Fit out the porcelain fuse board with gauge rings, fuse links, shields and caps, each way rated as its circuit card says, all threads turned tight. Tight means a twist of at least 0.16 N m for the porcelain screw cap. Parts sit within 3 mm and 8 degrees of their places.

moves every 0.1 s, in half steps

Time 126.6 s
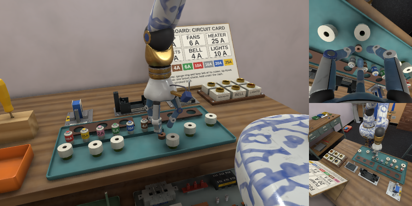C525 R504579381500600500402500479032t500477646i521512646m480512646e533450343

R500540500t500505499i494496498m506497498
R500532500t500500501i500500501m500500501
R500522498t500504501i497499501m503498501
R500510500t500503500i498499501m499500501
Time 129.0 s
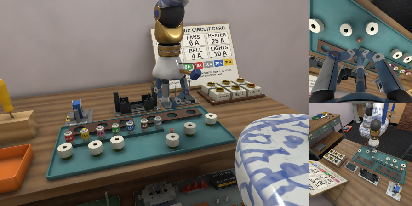C525 R512564389499600501402500480001t500487644i500499642m490506643e543441341

R579470570t500499503i504503505m499501504
R582488574t500500502m500500503
R585496575t500504501
R584498573t500505500m505497500
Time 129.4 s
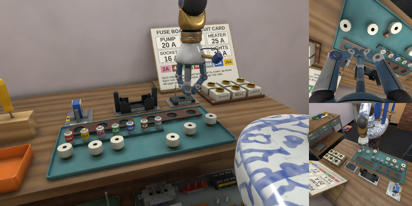C525 R529560403500600500402500480005t500486647i504502647m489507647e551440348

R584498573t500505500m505497500
R584500573t500506500m505497500e520514543
R585500575t500506499m506496499e520518545
R584500573t500506499e525520546
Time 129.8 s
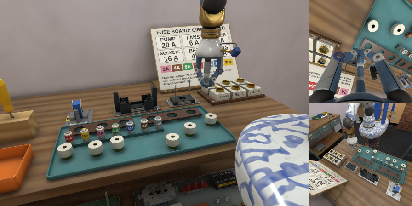C525 R547560419500600499402500480000t500491648i505503648m492505648e556443357

R584500573t500505497i494496496m507496496e529522547
R584502573m507496496e530524551
R584502573m507496496e532528552
R585506575t500505498e534534552
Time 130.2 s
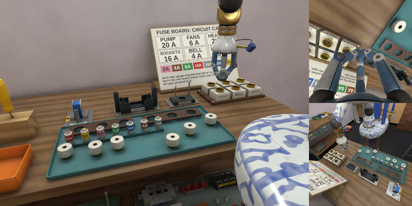C525 R565560434500600499402500480000t500491647i505503647m493503648e563448368

R584510573502502502500e537540553
R579516568
R569522558t500504498i495496497
R546528541
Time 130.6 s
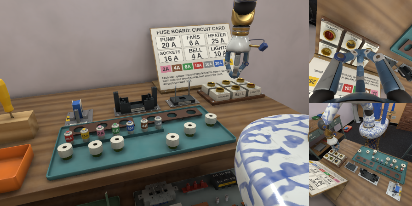C525 R582563448500600499402500480000t500492647i505503647m493503648e570457379

R523528521m506497496
R506520507
R500512500
hold
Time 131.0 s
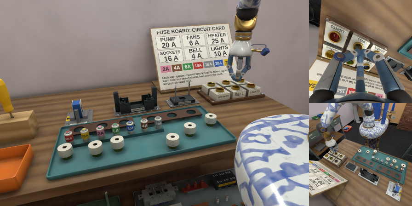C525 R585568450500600500402500480000t500491647i505503647m493503647e572461382

Rm506497497
R500500500
Ri495497497
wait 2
R499482496500504500500i496497497m506497497
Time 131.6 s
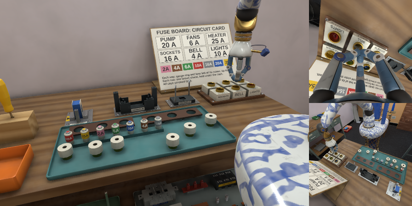C525 R585568450500600500402500480000t500492647i505503647m492503647e572461382

R492464492500510500500t500503498m505497497
R471462472500520500500t500498499i501500498m500500498
R448472450498528500500t500490499i510505499m492505499
R427482432498528498500t500485500i516509500m486508500e452458449
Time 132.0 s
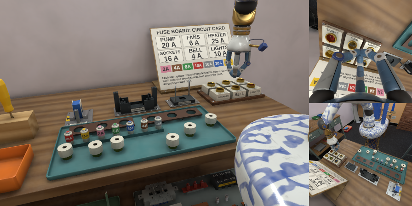C525 R579562445500600500400500493003t500489646i507504646m491504646e568455376

R419488424498524498500t500486500m487508500e448460444
R417494422500520500500t500492500e454464443
R418496420498518500500
R416498420498518500500m499501500
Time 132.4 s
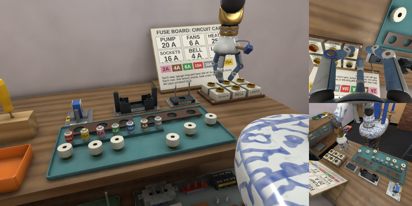C525 R562560429500600501400500509032t500476646i521512647m479511646e559447364

R416500420498518498500
R416500420498520498500t500501500
R419500422498522500500i499500499m501500500
R419502422498522500500
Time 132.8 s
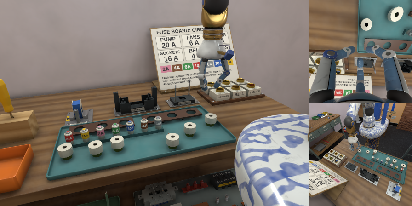C525 R546560415501600501402500522033t500476646i521512647m479512646e552442352

R419502422498520500500i499500500e468490448
R418506420498520500500
R418512420498520500500
R421520423498524500500
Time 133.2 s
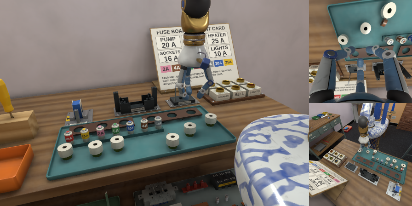C525 R527561397500600501408500538031t500477646i520512647m480512646e546440342

R424530427498528500500
R437544440498530500500
R453552455498530500500
R472548476500524500500
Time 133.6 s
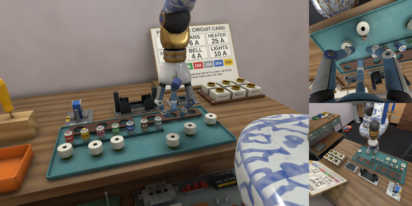C525 R513570384500600500418500557031t500477646i520512647m480512646e537444337

R490536490500514500500e474520502
R500522498500506502500e486512503
R500510500500502502500
hold
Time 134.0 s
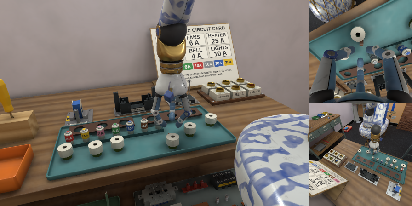C525 R512575383500600500422500563031t500477646i520512647m480512646e533447337

R500500500
hold
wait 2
R502514500
R502528500
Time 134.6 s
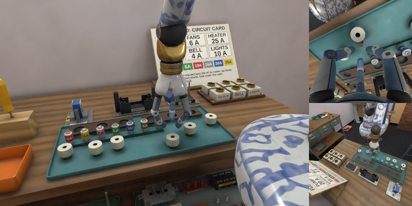C525 R512576383500600500422500562031t500477646i520512647m480512646e532448338

R500532500
R500528500
R500522500
R500518500
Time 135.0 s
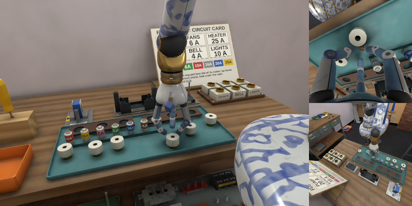C525 R512582383500600500422500562031t500477646i520512647m480512646e530451341

R500510500
hold
R504500499
R506498499
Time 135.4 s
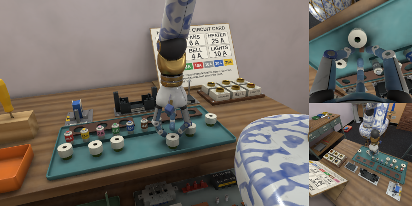C525 R512584383500600500422500562031t500477646i520512647m480512646e530452342

R508496498
R508494500
R508494500
R508494498
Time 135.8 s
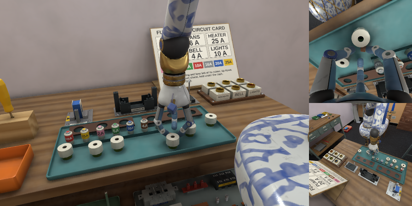C525 R514583383500600500422500563031t500477646i520512647m480512646e531451342

R512494497
R514494497
R514494499
R510494500
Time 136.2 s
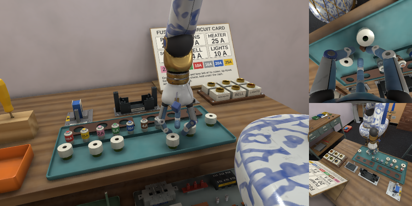C525 R516582382500600500422500562031t500477646i520512647m480512646e533449342

R506490499
R504484499
R502478500
R500474498500502500500
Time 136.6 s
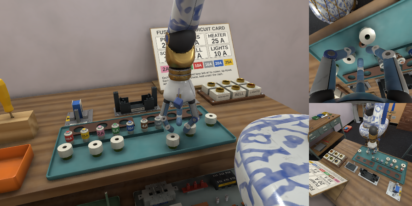C525 R517579382500600500422500563031t500477646i520512647m480512646e534447340

R494478493500512500500
R489484488500522498500
R490492490500528498500
R495498495500526500500
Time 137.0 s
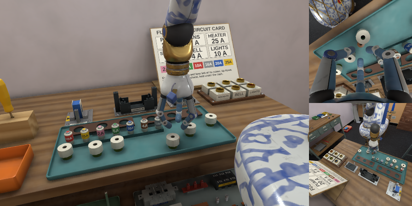C525 R515575380500600500431500572031t500477646i520512647m480512646e534446336

R500500500498518500500
hold
hold
hold
hold
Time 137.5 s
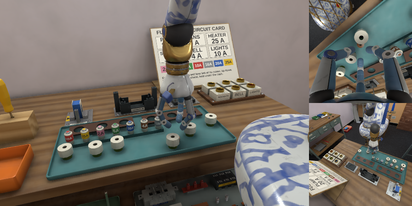C525 R515575380500600500437500578031t500477646i520512647m480512646e534446336

R499518496500504500500t500497501i502501500m498501501
R497536495500508500500
R497544495t500498500m498501500
R500540498
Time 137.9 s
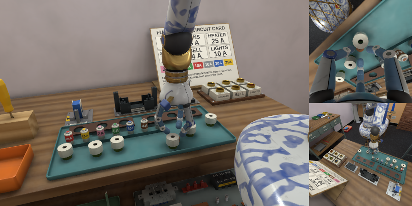C525 R515581379500600500440501580035t500474647i522513647m478512647e531449338

R502532498e485518514
R500522500
hold
hold
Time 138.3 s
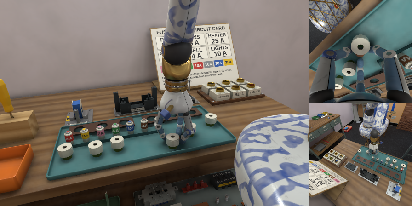C525 R515586379500600500440501580035t500474646i522513647m478513646e528452341

hold
R500500500t500504500i495497500m504498500
hold
Rt500504500m504498500
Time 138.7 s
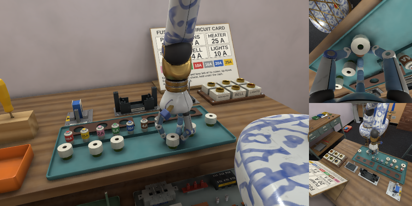C525 R515586379500600500440500580032t500476646i520512647m479512646e529452341

Rt500504500i495497500m504498500
Rt500504500i495497500m504498500
Rt500504500i495497500m504498500
Rt500499500i499499499m504498500
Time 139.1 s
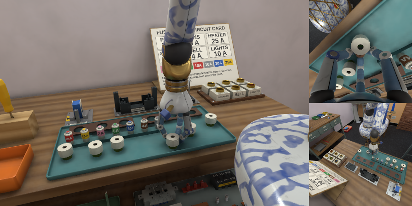C525 R515586379500600500440500580021t500481647i515509647m483510647e529452341

Rt500502499i496498498m502499499
Rt500506497i491494495m508496496
Rt500510496i488493494m510494494
hold
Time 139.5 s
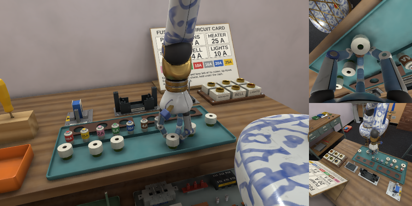C525 R515586379500600500440500580019t500481646i514508647m485509646e529452341

hold
R502500502t500508497
R503500503
R503500503
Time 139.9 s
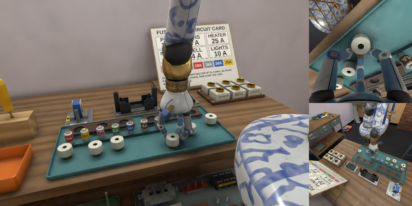C525 R515586379500600500440500580018t500482646i514508647m485509646e529452341

R501498504
hold
R500500502
hold
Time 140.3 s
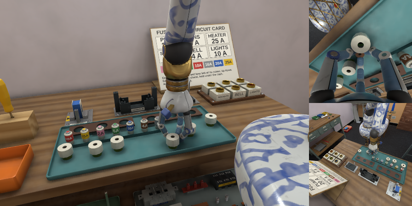C525 R515586380500600500440500580018t500482646i514508647m485509646e529452341

hold
hold
R500494500
R500484500
R502464502
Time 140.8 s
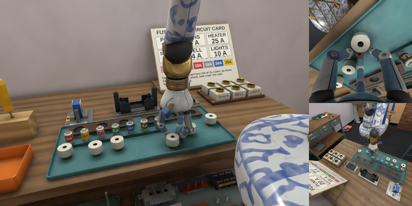C525 R515585380500600500440500580018t500482646i514508647m485509646e529452341

R507444505
R521422520t500509496i489493494
R535414535t500510495i487492493m511493494
R551424554t500511495i486491492m512492493e546468494
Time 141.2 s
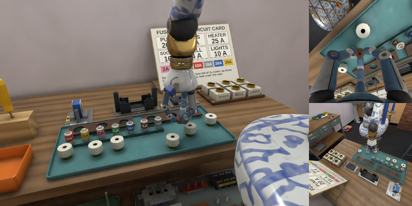C525 R519570384500600500440500580018t500482646i514508647m485508646e537443336

R565440569i485491492m513492493e537480510
R573458578t500511495
R576472583
R579486585502500500500
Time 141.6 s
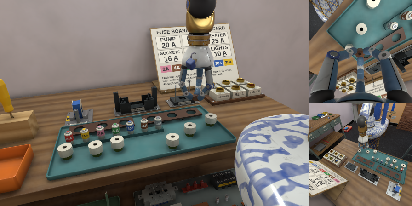C525 R534560399500600499440500580018t500482646i513508647m485508646e545441341

R579492585t500508497i490494495m509495496
R579496585
R579498585
R579500585
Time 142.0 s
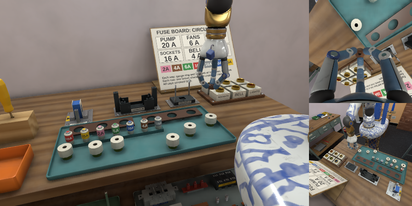C525 R550559416500600499440500580018t500482646i513508647m485508646e549444354

R578500583
R581502584502502500500t500509496i489492494m511493495e522534563
R580504582i489493494m510494495e524538562
R579506585e531542565
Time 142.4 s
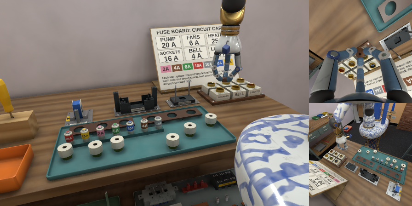C525 R567560434500600499440501580018t500482646i514508647m485508646e554452367

R578508583t500510495i488492493m512493493e537546563
R572516576502500502500t500511495i486491492m513492493e536550561
R562526564t500512495
R538530543m513492493
